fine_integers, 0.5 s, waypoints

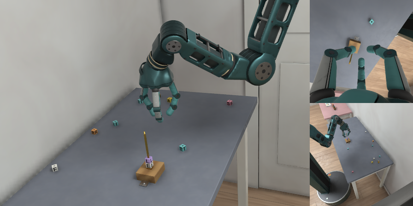R 329 314 173, 0 0 -100, -100 -9 0, 33, tips 0 -25 152, 22 12 152, -22 12 152. Camera -310 957 644, 64 -63 -43, -73 -67 -12
32870,31434,17328,-23200,21130,40,3325,0,-2499,15211,2151,1242,15245,-2160,1247,15249

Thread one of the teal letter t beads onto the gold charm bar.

32849,23547,7329,-20717,23595,-41,3343,0,-2452,15212,2180,1212,15241,-2133,1243,15244
